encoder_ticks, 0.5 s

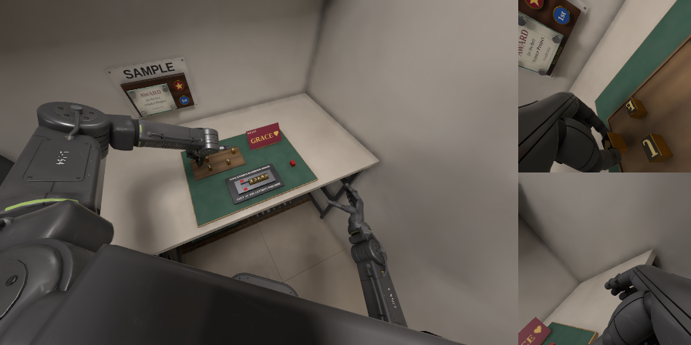R joints -17 17 -3 102 -49 9 147, 485 -191 74, 61 78 -10, 79 -61 7, 81, tips 13 -10 103, 18 89 104, 3 90 105, -11 90 102, -24 88 86. L joints 87 48 -122 92 50 -79 103, 515 373 59, -23 21 -95, -66 -75 0, 8, tips 13 -25 104, 13 -55 105, 6 -36 56, -8 -33 51, -18 -33 46. Torso joints 764. Base. Camera 124 18 625, 57 14 -81, 23 -97 0
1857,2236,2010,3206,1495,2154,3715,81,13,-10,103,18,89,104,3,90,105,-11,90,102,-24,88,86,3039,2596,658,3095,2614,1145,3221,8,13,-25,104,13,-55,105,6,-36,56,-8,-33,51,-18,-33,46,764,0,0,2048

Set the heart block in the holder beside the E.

1857,2237,2009,3207,1495,2153,3716,81,13,-10,103,18,89,104,3,90,105,-11,90,102,-24,88,86,3106,2672,597,3274,2450,1277,3049,0,14,-36,101,14,-45,102,6,-37,53,-8,-34,48,-18,-34,44,764,0,0,2048
